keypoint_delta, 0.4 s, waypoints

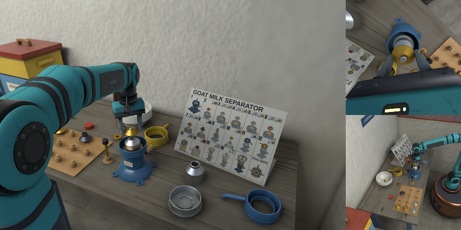R -162 528 799, 0 100 0, -93 0 -36, 57. Camera 724, 0 50 87, 100 0 0

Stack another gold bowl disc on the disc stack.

R500541500491499497510499504
